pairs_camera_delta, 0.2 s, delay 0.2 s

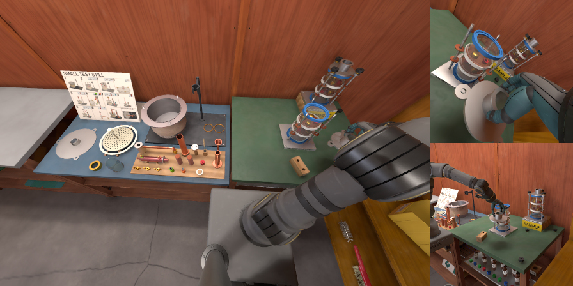R 533 -16 567, 2 53 85, 25 -82 51, 41, tips 12 10 104, 18 63 105, 3 65 105. Base. Camera 667, 0 -54 -84

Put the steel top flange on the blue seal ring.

position x=-28 y=-98 z=-43 rotation rx=+0.8 ry=-2.8 rz=-8.3 grip=-14 thumb thumb_x=+3 thumb_y=+26 thumb_z=-5 index index_x=-1 index_y=-18 index_z=-5 middle middle_x=+0 middle_y=-11 middle_z=-3 | base forward=+0 left=+0 turn_left=+0.0
